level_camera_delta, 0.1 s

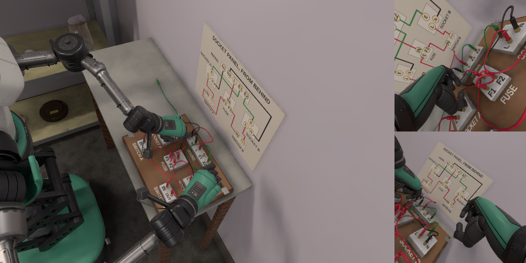R 102 730 345, 35 81 47, 48 -58 65, 5, tips 17 32 106, 18 62 108, 6 44 75, -10 40 66, -21 39 59. L 11 834 546, 8 96 27, -98 13 -16, 5, tips 17 -32 106, 18 -62 108, 7 -44 74, -10 -40 66, -22 -39 60. Base. Camera 900, 8 82 57, 99 -10 0

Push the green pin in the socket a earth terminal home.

R500500500500500500499t500500500i500500500m500501500r500500500l499500500 L499507500500500500501t500500500i500500500m499500500r500500499l500500500 B500500500
